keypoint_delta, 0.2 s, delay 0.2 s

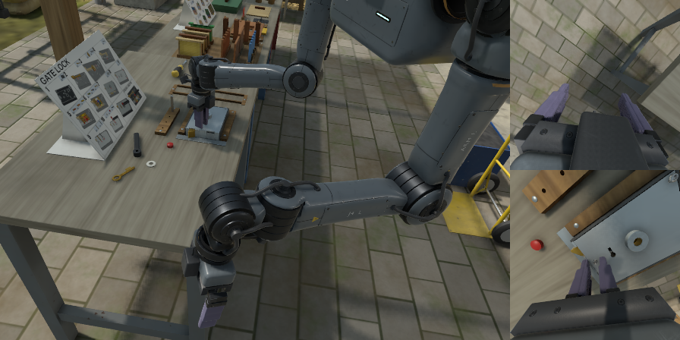R -125 700 1075, 0 100 0, 51 0 86, 18. L -40 582 340, -17 98 -5, -31 0 95, 94. Base. Camera 761, 6 64 76, 100 -10 0

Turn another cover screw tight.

R498485512518500494484500505 L500500500 B500500500
